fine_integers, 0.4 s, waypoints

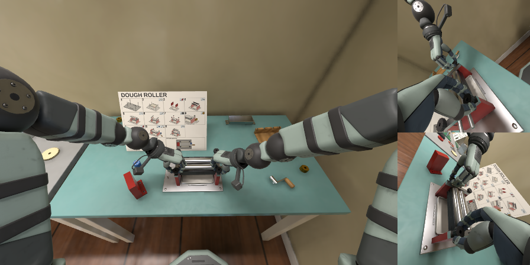R 422 -85 980, 0 2 -100, 69 72 2, 17, tips 11 25 104, 19 54 105, 6 55 105, -8 36 47. L 425 81 979, -5 -1 -100, -11 99 0, 16, tips 14 -24 104, 19 -53 104, 6 -53 104, -9 -36 47. Base. Camera 134 -1 1481, 70 -1 -71, -2 -100 0
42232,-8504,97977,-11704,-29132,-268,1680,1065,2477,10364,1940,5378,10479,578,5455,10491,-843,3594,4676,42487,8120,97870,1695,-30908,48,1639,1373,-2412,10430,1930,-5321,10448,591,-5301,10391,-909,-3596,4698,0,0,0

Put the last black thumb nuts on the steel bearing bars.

42300,-8591,98006,-21270,-23197,-251,171,1685,5379,9066,1741,3733,9879,474,4099,9941,-841,3563,4666,42534,8081,97813,-9421,-29470,-114,138,1540,-5153,9229,1726,-3982,9945,503,-4010,9803,-912,-3599,4691,18,-25,-3
